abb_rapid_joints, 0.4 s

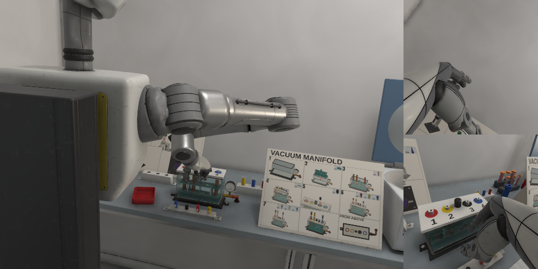R joints 65 64 -87 142 -154 98 -22, 461 -231 936, 36 28 -89, 61 -79 0, 14, tips 15 29 134, 16 72 135, 7 47 80, -11 43 71. L joints 24 36 -31 135 -12 -48 117, 598 100 1221, 54 -83 -16, -81 -45 -38, 104, tips 9 10 133, 25 -112 135, 7 -113 135, -11 -113 131. Torso joints 776. Base. Camera -620 -364 1416, 96 10 -27, 12 -99 7
T_ROB_R: MoveAbsJ [64.9,64.1,-86.5,142.1,-153.6,97.7,-22.2], vmax, fine, tool0;
T_ROB_R: g_MoveTo 14.0;
T_ROB_R: Set_thumb [15.0,29.2,134.3];
T_ROB_R: Set_index [16.0,72.3,135.3];
T_ROB_R: Set_middle [6.8,46.5,79.7];
T_ROB_R: Set_ring [-10.9,43.3,71.1];
T_ROB_L: MoveAbsJ [23.8,36.3,-31.4,134.7,-12.1,-48.5,117.4], vmax, fine, tool0;
T_ROB_L: g_MoveTo 103.7;
T_ROB_L: Set_thumb [8.8,9.9,133.1];
T_ROB_L: Set_index [24.9,-112.5,134.8];
T_ROB_L: Set_middle [6.5,-112.5,135.3];
T_ROB_L: Set_ring [-11.4,-113.2,131.3];
Set_torso [775.5];
Set_base [0.0,0.0,0.0];

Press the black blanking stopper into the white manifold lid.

T_ROB_R: MoveAbsJ [63.7,50.9,-98.4,135.2,-155.8,105.4,-6.4], vmax, fine, tool0;
T_ROB_R: Set_thumb [14.9,29.2,134.3];
T_ROB_R: Set_index [15.8,71.8,135.2];
T_ROB_R: Set_middle [6.7,46.7,80.0];
T_ROB_R: Set_ring [-10.9,43.0,71.1];
T_ROB_L: MoveAbsJ [23.7,36.3,-31.4,134.8,-12.1,-48.4,117.4], vmax, fine, tool0;
Set_base [-0.1,0.0,0.0];
